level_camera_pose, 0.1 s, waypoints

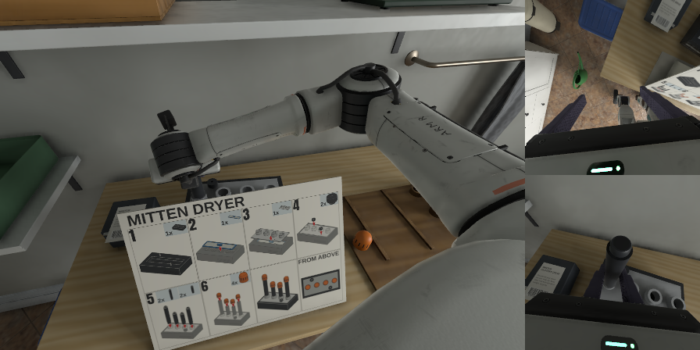R -185 395 442, -20 73 65, 95 -1 30, 32. L -385 295 42, 0 100 0, 73 0 69, 128. Base. Head -32 42. Camera 571, 0 67 74, 100 0 0
R454599360480573565595499530032 L404574261500600500573500569128 B500500500 E500500

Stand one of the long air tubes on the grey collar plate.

R454599360480573565595500530052 L404574261500600500574500568128
